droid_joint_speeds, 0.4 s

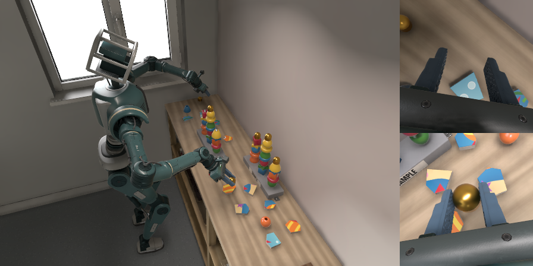R joints 66 92 -84 118 -142 55 75, 454 -489 154, 62 -32 -72, -45 -89 0, 32. L joints 84 50 -92 96 -129 74 78, 593 304 157, 52 24 -82, 43 -90 0, 49. Torso joints 414. Base. Camera 59 -1300 1166, 22 75 -63, 95 -31 -3

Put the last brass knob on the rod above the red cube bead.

[0.06, -0.26, 0.19, 0.44, 0.04, 0.47, 0.04, 1.00, -0.19, -0.11, -0.04, -0.32, -0.36, 0.27, 0.72, 0.55, 0.000, 0.000, 0.000, 0.000]
